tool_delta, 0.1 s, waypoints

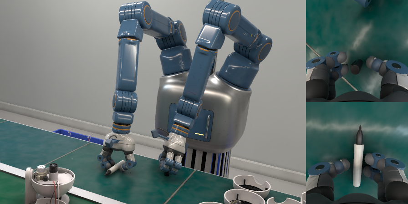R -77 506 1132, -5 99 -13, -91 1 42, 27, tips 0 -26 108, 15 24 110, -15 24 109. L 86 493 1124, -29 90 -31, -24 24 94, 36, tips 0 30 108, 15 -29 110, -15 -29 110. Camera 1281, 2 24 97, 100 -9 0

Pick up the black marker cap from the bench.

R499503502499500500488t500505500i500494500m500494500 L501500501500500499481t500491499i500508499m500508499
